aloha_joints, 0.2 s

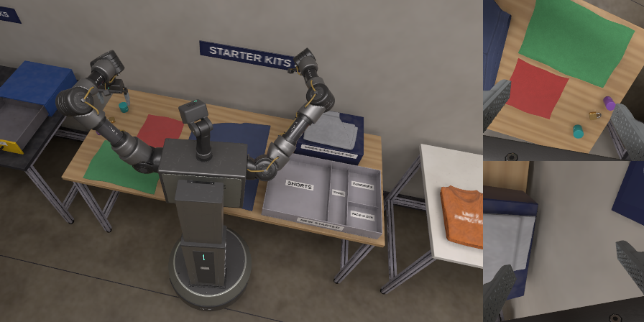R joints 137 38 -135 73 -66 14 -164, 673 -479 441, 50 -18 -85, 85 32 43, 110. L joints 4 147 13 110 -78 58 122, 336 447 509, 0 0 -100, 0 100 0, 110. Torso joints 752. Base. Camera -796 -144 1681, 58 -1 -81, 5 -100 5
[0.071, 2.557, 0.230, 1.927, -1.364, 1.012, 2.129, 1.00, 2.399, 0.656, -2.361, 1.280, -1.156, 0.239, -2.870, 1.00, 0.752, 0.000, 0.000, 0.000]

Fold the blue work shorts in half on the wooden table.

[0.066, 2.560, 0.232, 1.923, -1.363, 1.013, 2.128, 1.00, 2.398, 0.658, -2.362, 1.280, -1.154, 0.238, -2.872, 1.00, 0.752, 0.002, 0.000, 0.027]
